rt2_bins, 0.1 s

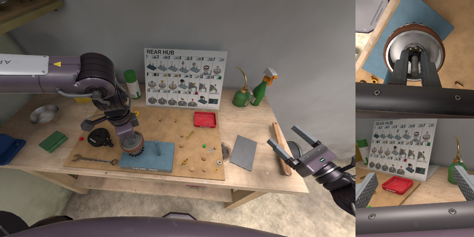R 414 -334 214, 86 51 0, 51 -86 0, 110. L 391 199 165, 0 0 -100, 87 50 0, 16. Base. Camera 130 4 622, 63 5 -78, 8 -100 0

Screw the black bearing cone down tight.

0 128 128 128 128 128 128 0 128 128 128 128 128 89 236 128 128 128
